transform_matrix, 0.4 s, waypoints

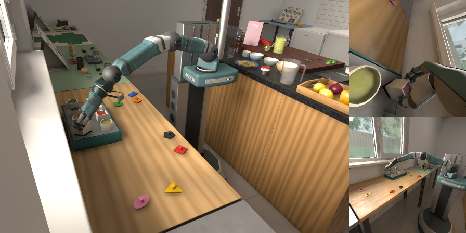R 340 -774 98, -30 -46 -84, 84 -55 1, 37, tips 15 19 125, 24 72 125, 6 72 125. Base. Camera 1294 -850 643, -77 41 -48, 44 90 5
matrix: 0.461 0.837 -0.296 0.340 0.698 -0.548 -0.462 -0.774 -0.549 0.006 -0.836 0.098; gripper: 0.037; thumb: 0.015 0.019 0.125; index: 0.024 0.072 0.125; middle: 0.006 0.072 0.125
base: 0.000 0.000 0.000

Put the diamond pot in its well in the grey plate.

matrix: 0.481 0.827 -0.291 0.339 0.694 -0.562 -0.450 -0.774 -0.536 0.014 -0.844 0.088; gripper: 0.023; thumb: 0.016 0.036 0.121; index: 0.024 0.064 0.124; middle: 0.007 0.064 0.123
